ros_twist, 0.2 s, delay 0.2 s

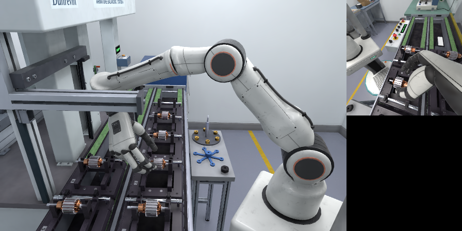R 496 170 1011, -35 -50 -79, -54 80 -26, 63, tips 22 24 177, 34 109 178, 9 109 178, -14 57 94, -31 55 85. Base. Camera 50 650 1494, 53 -72 -44, -80 -60 1

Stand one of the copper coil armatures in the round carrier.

twist: {linear: {x: -0.011, y: -0.032, z: -0.049}, angular: {x: 0.00, y: 0.00, z: 0.00}}
gripper: {position: 0.063}
thumb: {thumb_x: 0.000, thumb_y: 0.000, thumb_z: 0.000}
index: {index_x: 0.000, index_y: 0.000, index_z: 0.000}
middle: {middle_x: 0.000, middle_y: 0.000, middle_z: 0.000}
ring: {ring_x: 0.000, ring_y: 0.000, ring_z: 0.000}
little: {little_x: 0.000, little_y: 0.000, little_z: 0.000}
cmd_vel: {linear: {x: 0.000, y: 0.000}, angular: {z: 0.00}}
